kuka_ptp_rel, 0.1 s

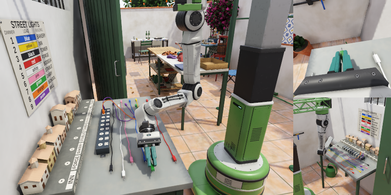R joints -8 -9 -31 108 39 -67 121, 595 372 48, 0 81 -59, 100 2 4, 11. Torso joints 591. Base. Camera 681 929 562, -12 -92 -38, -99 15 -3

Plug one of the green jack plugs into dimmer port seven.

PTP_REL {A1 -0.42, A2 -0.33, A3 0.17, A4 4.48, A5 -3.33, A6 -3.41, A7 0.39}
GRIP(0.0)
